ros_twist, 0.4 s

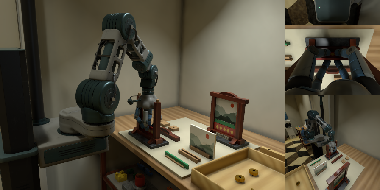R 399 -7 82, 1 0 -100, 71 71 1, 24, tips 0 -22 156, 22 0 157, 0 21 156, -21 0 157. Camera -208 -904 482, 53 82 -22, 84 -54 1

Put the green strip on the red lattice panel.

twist: {linear: {x: -0.001, y: 0.000, z: 0.151}, angular: {x: 0.00, y: 0.00, z: 0.00}}
gripper: {position: 0.037}
thumb: {thumb_x: 0.000, thumb_y: -0.001, thumb_z: 0.001}
index: {index_x: -0.001, index_y: 0.000, index_z: 0.000}
middle: {middle_x: 0.000, middle_y: 0.002, middle_z: 0.000}
ring: {ring_x: 0.001, ring_y: 0.000, ring_z: 0.000}
